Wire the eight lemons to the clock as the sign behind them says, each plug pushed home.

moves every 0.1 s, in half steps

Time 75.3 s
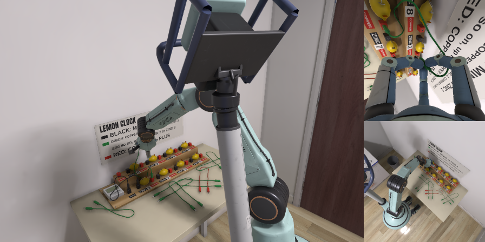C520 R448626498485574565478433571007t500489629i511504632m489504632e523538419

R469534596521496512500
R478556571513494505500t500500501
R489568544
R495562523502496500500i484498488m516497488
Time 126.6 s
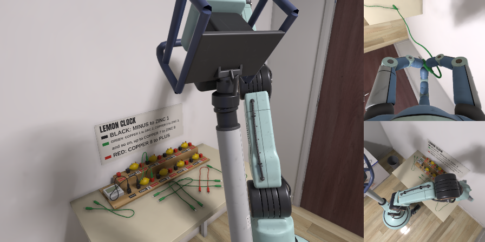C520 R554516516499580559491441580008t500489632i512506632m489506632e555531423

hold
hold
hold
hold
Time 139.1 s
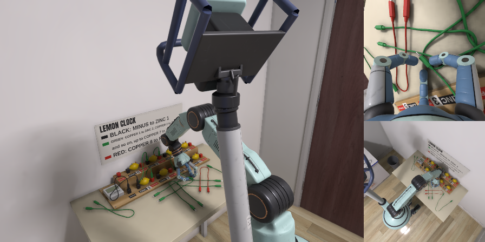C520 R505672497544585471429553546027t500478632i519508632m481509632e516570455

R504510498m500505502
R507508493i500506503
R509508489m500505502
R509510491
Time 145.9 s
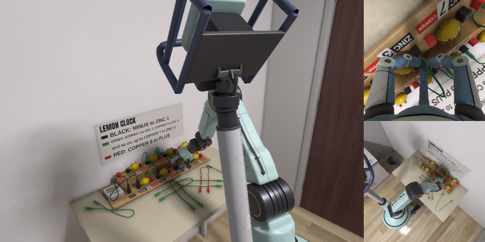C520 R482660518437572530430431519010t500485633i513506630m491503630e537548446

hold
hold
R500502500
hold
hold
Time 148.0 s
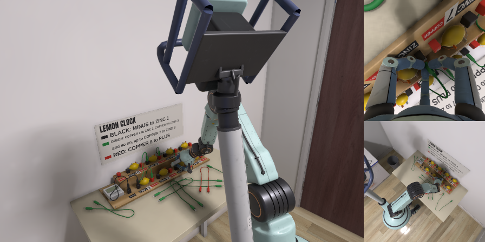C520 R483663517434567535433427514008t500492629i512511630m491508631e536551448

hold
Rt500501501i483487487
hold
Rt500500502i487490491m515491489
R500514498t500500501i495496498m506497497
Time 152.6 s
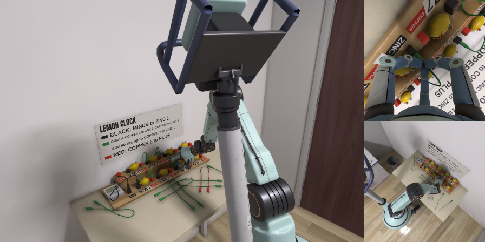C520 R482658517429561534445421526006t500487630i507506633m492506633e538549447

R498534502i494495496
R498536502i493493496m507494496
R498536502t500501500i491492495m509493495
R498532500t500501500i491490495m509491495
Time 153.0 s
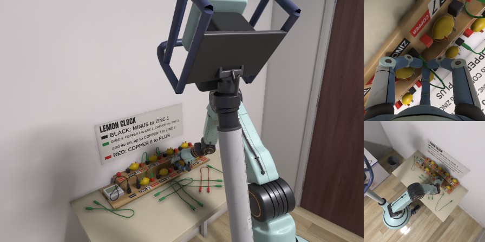C520 R482660517428560534445420525010t500487631i508510633m492510633e537550449

Rt500502499i490489494m510490494
Ri489488493m510489493
Rt500502499m511489493
R498528502i488489493m512490493
R498518502t500499500i493492495m507493495
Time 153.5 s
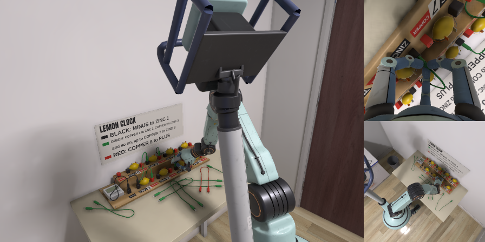C520 R482660517428561534445420526009t500489630i508511633m492510633e537550449

R498508502t500493502i502498498m497498498
R496498502t500489503i509502500m491502500
R498490502i510503500m489503500
R500488500i511502501m490502501
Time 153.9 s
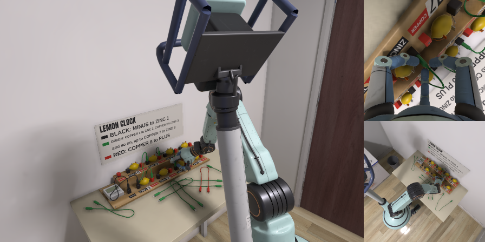C520 R482659517429562534444421526025t500479632i516512632m483511632e538549448

Ri505500500m495501500
Rm499500500
hold
R502498500i499500500
R513484494
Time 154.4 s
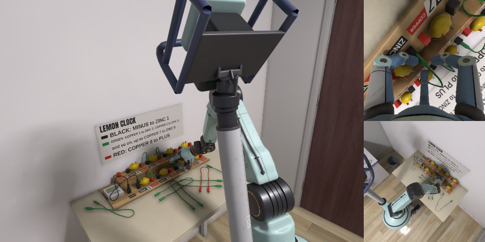C520 R482658517429562534444421526029t500478633i520511632m481511632e538549447

R527468487
R544456479500502500500
R556450475494508503500
R563454473471530511500
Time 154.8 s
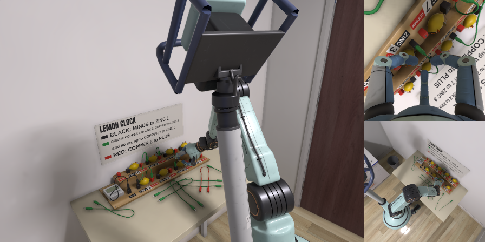C520 R491649513429562535446421529028t500478633i519511632m481511632e543542439

R563466473448556520500
R560478475437570525500
R552490480437570527500
R551498486437572527500
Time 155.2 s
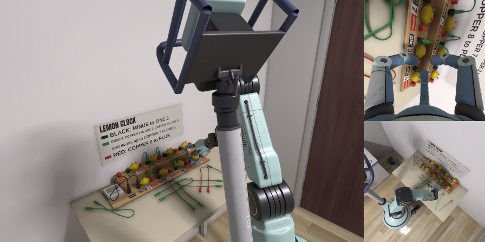C520 R503644508435565539478435573028t500478633i519511632m481511632e547535429

R547504491437572527500
R546510495439574529500
R544514499441576531500
R543516505441578531500
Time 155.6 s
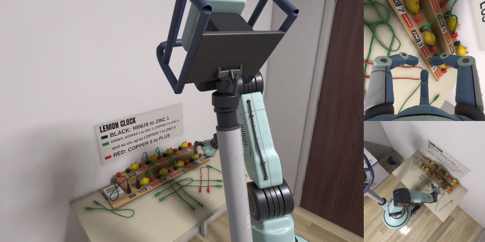C520 R515646506443571541541481589028t500478633i519511632m481511632e549534427

R539520510441580531500
R538524512445578531500
R536526516449578530500
R532526518449580530500
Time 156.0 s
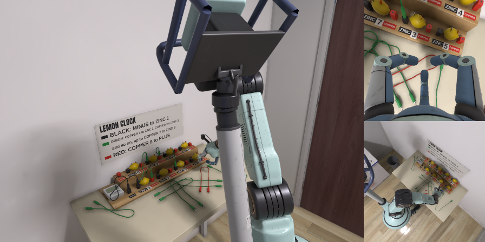C520 R523651509451576541583527549028t500478633i519511632m481511632e550535430

R533530520451580530500
R533530524453580530500
R535534524455582529500
R533532524461574527500
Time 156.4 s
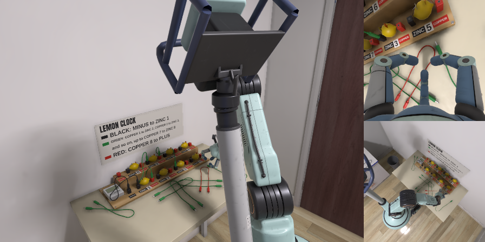C520 R530657513457581540586551490028t500478633i519511632m481511632e551538436

R533530522468566522500
R531528521476554517500
R526524517481542512500
R515514510489524507500
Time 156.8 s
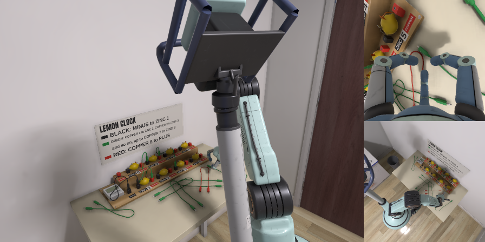C520 R537664518463584540559554440028t500478633i519511632m481511632e552542442

R504504504
hold
hold
R509488509502504500500
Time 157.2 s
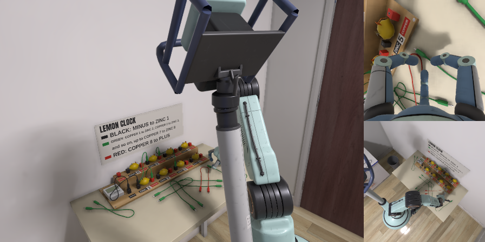C520 R538665519464584540557554438028t500478633i519511632m481511632e553542443

R520476518504510500500
R531468527506516499500
R538468534504522500500
R547478545502528500500
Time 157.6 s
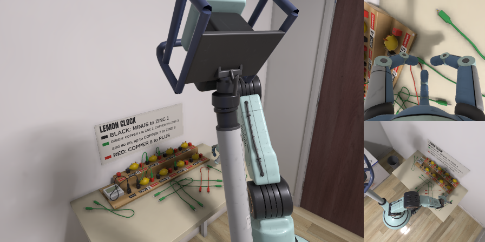C520 R544659524469583546549556433028t500478633i519511632m481511632e554541441

R556494552500532500500
R552516550498530500500
R543530543496526500500
R534532532498518500500
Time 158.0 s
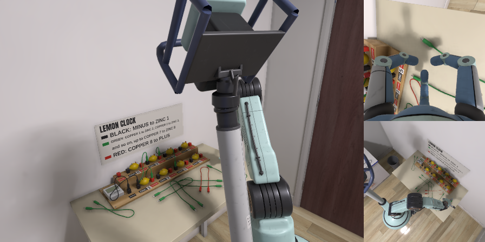C520 R555661535479584550534554423028t500478633i519511632m481511632e556545446

R525526521498512500500
R513514511
hold
hold
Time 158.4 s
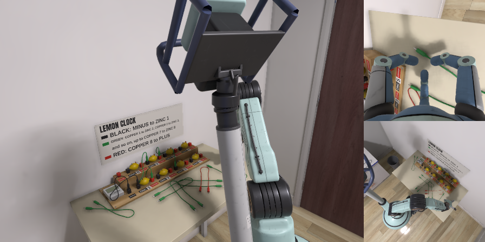C520 R559665538481584550529554421028t500478633i519511632m481511632e558547450

R498500500
R498502502
R494504515500492500500
R489510529500484500500
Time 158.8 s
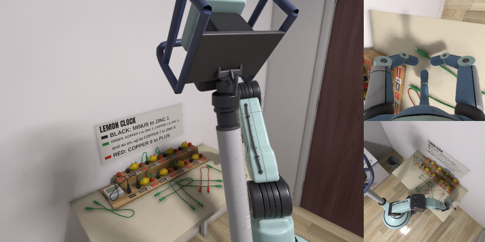C520 R558665539480584550531554422028t500478633i519511632m481511632e558548451

R488518536500480500500
R488524536500482502500
R491526523500488502500
R495526513
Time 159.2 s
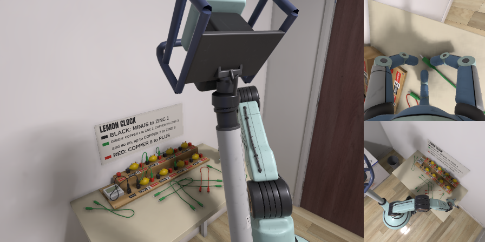C520 R556670546474584547540554426028t500478633i519511632m481511632e559555458

R496522504
R498516502
R500512500
hold
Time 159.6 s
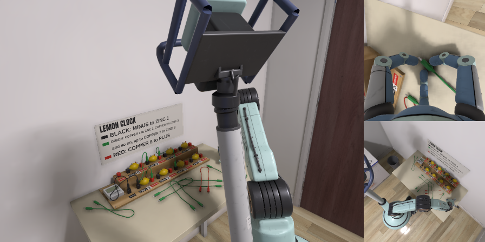C520 R555672546474584547541554426027t500478633i519509631m481509631e559556459

Ri501503502m500502502
Rm500503502
Rt500505500i497501502m504501502
R498510502i496500501m504500501
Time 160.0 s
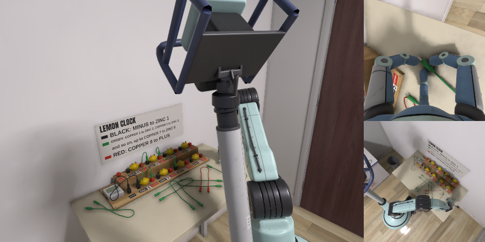C520 R556672546474584547541554426024t500480633i518508632m482508632e559556459

Rt500505500
Rt500504500i496500501m505499501
Rt500504500i496500501
Rt500504500i495500501m505499501
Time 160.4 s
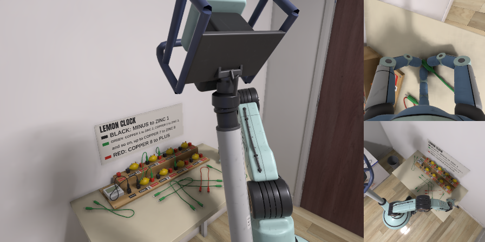C520 R556672546474584547541554426014t500486633i514506632m486506633e559556459

Rt500499500i495500500m505499500
Ri495499500m505499500
Rt500499500i499502500m501501500
Rt500505498i495500497m505499497
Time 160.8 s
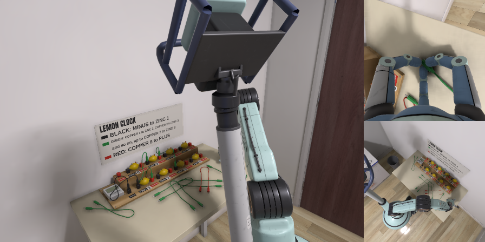C520 R555672546474584547541554426011t500485633i512504632m489504633e559556459

Rt500508496i491497494m510497493
Rt500510494i487495491m513495490
hold
Rm512495491
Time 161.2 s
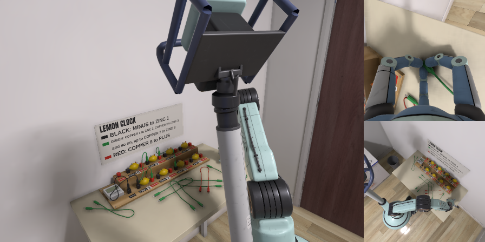C520 R555672546474584547541554426008t500488632i512504632m489504632e559556459

Ri488496492
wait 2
Rt500504497i494498496m506498496
Rt500499500i499500500m501500500
Rt500498500i502501500m498501500
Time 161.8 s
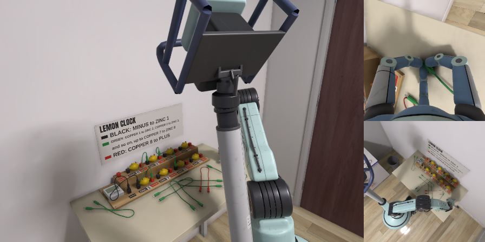C520 R555672546474584547541554426009t500487632i512504632m489504632e559556459

Rt500496500i504502500m496502500
Rt500491500i508506500m491506500
Rt500491500i509508501m490508501
Rt500495500i509509502m490510502
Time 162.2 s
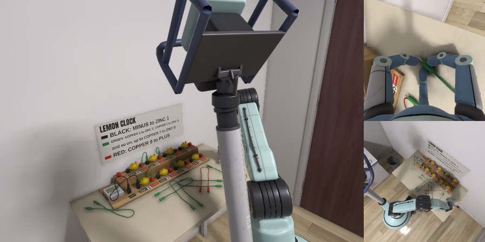C520 R555672547474584547541554426023t500478632i518506630m483506630e559557459

Ri507509503m492509503
Ri506509504m494509503
Rt500500501i504509503m496508503
Ri503508503m497508503
Ri503508503
Ri503508504m498508504
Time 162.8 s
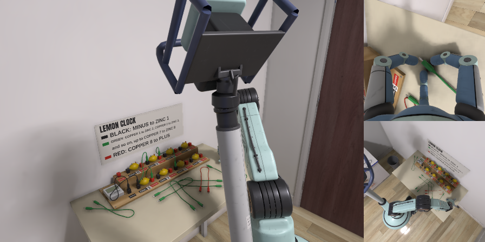C520 R555672547474584547541554426030t500477633i521511631m479511631e559556459

Ri502508504
hold
R502506498i502508504m499508504
R500494498i501508504
R503488494i501508504
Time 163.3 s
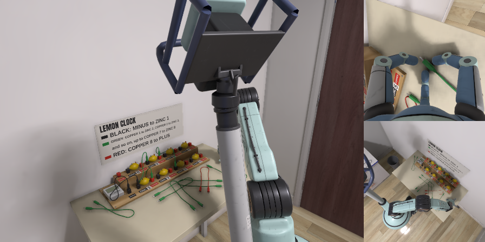C520 R555671547474584547541554426034t500477633i521515634m479516634e559556459

R507492489500496500500m499504502
R509504489i500502501m500499500
R506520495i498498499m502494498
R502524500i498498498m503495497
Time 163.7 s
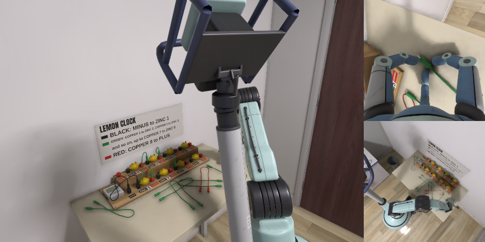C520 R557671545473584547542554427031t500477633i520513633m480512633e560555458

Ri499498499m502496498
R498514502
Ri501501502m501500501
Ri501502503
Rt500504500i497499502m504500501
Rt500505499m504500501
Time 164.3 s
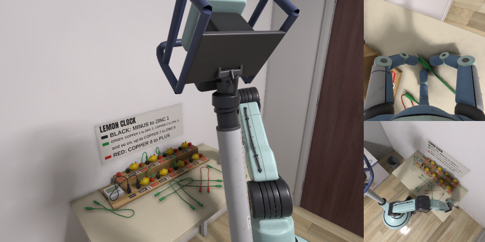C520 R557672544473585546542553427026t500478633i518509632m482509632e560555459

Rt500505500i496499501m504500501
Rt500504500i496500501m504500501
Rt500504500i496500501m504500501
Rt500504500i495500501m504500501
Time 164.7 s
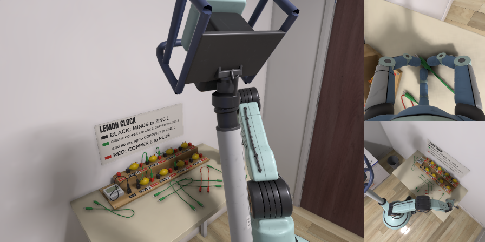C520 R557672545473585546542553427016t500484633i515506632m485506632e560556459

Rt500499500i495499501m505499501
Ri495499500m505499500
Ri495499500m501501500
Rt500503499i497500498m503501498
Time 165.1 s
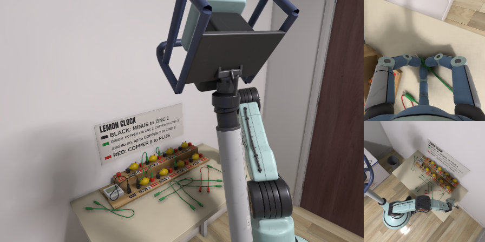C520 R557672545473584546542554427012t500484633i512504633m488504633e560556459

Rt500505498i495500497m505500497
Ri496500497
Rt500502499
Ri495499496m506499496
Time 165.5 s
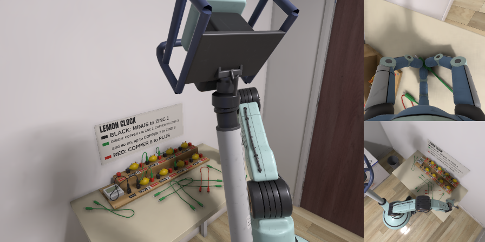C520 R557672545473584546542554427009t500487630i511504633m488505632e560556459

Ri494499496m507499496
hold
Rt500502500i492499495m508498495
hold
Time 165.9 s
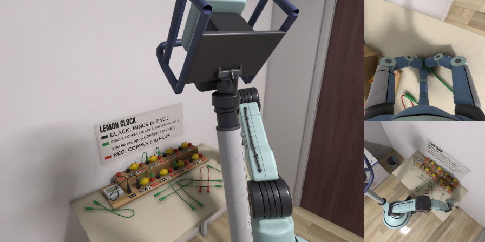C520 R557672545473584546542554427009t500487630i511504632m488504632e560556459

Ri491498494m510497494
R498498502t500502500i490498493m511497493
R496482500i489497493
R492458497504494498500t500502501i488497492m512496492
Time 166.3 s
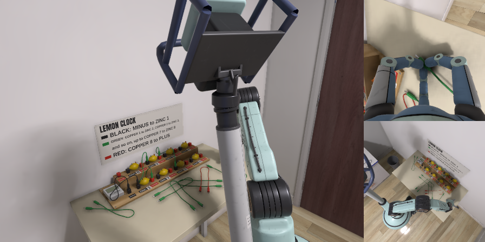C520 R556670545473584546543554427007t500489629i511504632m488504632e560555458

R489438491509486493500t500502500i487497490m513496491
R482428480517472486500t500502500i486496490
R470420469526456477500i486496489m514496490
R461424458531444468500i485496489
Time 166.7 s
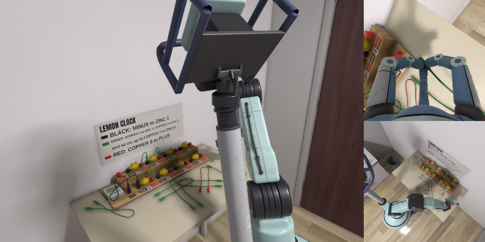C520 R551654540471581552566556450007t500490629i511504632m488504632e557545447

R456430451532438464500t500501501m514496489
R458440450534434462500i486497489
R460446452534434462500m515496489
R460450454534438460500i485497489
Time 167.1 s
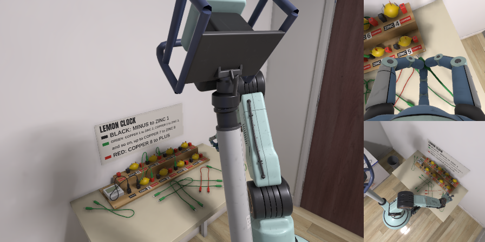C520 R543642530468576557590542495007t500490629i511504632m488504632e553536432

R463450456537438457500
R461454460537438457500
R456456465539438455500t500500502
R451460473539438455500
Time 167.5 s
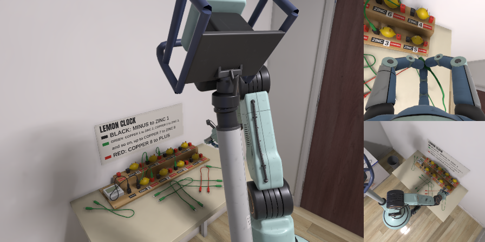C520 R534631522464569562589506544007t500490629i511504632m488504632e551530418

R441466481539438455500
R435476493541438455500
R432486506541438455500
R431494516541438453500
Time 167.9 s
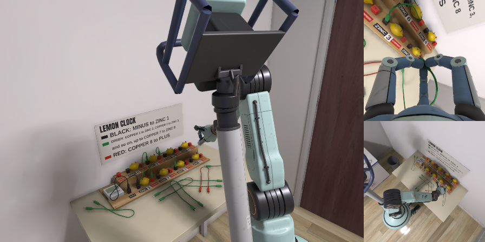C520 R518625520456563564550457576007t500490630i511504632m488505632e550529414

R428502522541440453500t500500501i484497487m515497488
R428518524541442453500
R435536526537444455500i484497488
R446558524533446454500t500506496i486494490m514494490
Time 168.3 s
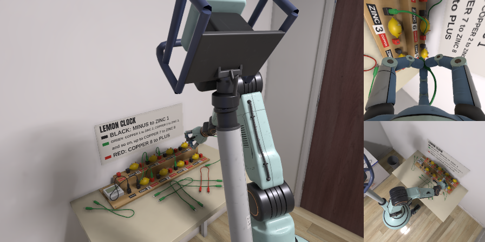C520 R503631525450561562497427569007t500490630i511505632m488505632e546532423

R464578518529452454500
R479586512523458459500
R489578509516468466500t500503499
R495566507509478477500t500501501
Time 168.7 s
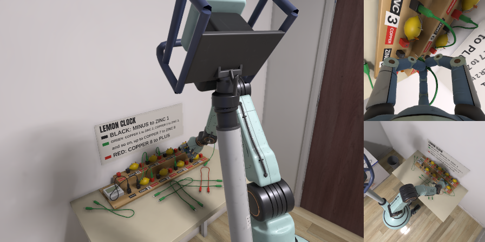C520 R499648528451565558458424551004t500494626i511504633m488504633e542540436

R496554504505490489500
R498534502502496496500
R500514500
hold
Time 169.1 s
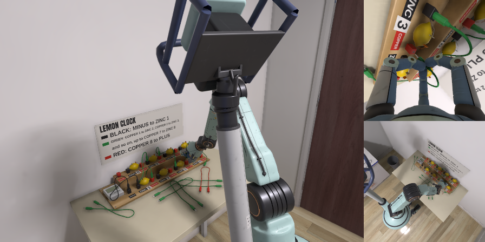C520 R499654529451566557454425548004t500494626i511504633m488504633e540544441

hold
hold
hold
hold
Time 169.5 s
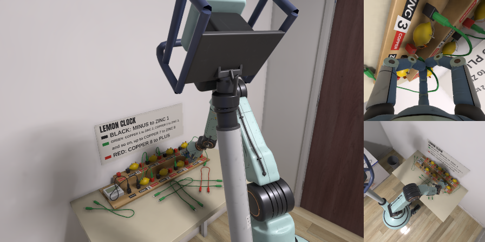C520 R499654529451566557454425548004t500494626i511504633m488503633e540544441

R498506502505504507500
R498512504508506513500
R501514506505504511500
R501512506
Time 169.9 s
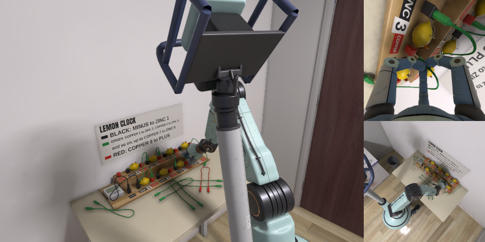C520 R499656530449561561461421547004t500494626i511504633m488503633e540546444

R501510506
R499510506
R500512502
R500512498
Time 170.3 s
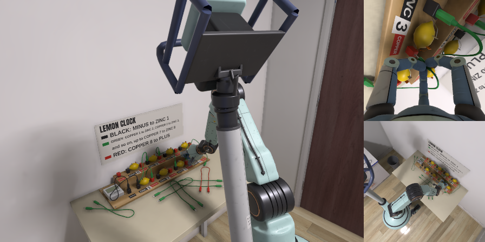C520 R498658531448560561461420546004t500495626i511504633m488504633e539547446

R500512498
hold
hold
hold
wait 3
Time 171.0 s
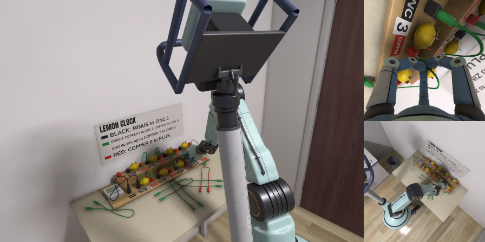C520 R498658531448560561462420546004t500495626i510505633m488505633e539548446

R502502496t500499502i487492489
R502496496
R500498496
R500504496
